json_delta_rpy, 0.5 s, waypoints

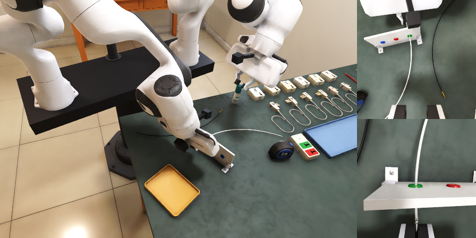R 658 -36 52, 11 32 -94, 95 24 19, 3. L 613 178 200, 7 -52 -85, -100 0 -8, 22. Camera 995 -358 650, -56 41 -72, 55 83 5

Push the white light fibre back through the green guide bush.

{"right": {"position": {"x": 35.6, "y": -72.6, "z": -0.1}, "rotation": {"roll": 1.0, "pitch": 3.9, "yaw": 7.3}, "grip": 0.00}, "left": {"position": {"x": 0.0, "y": 0.3, "z": -0.1}}}
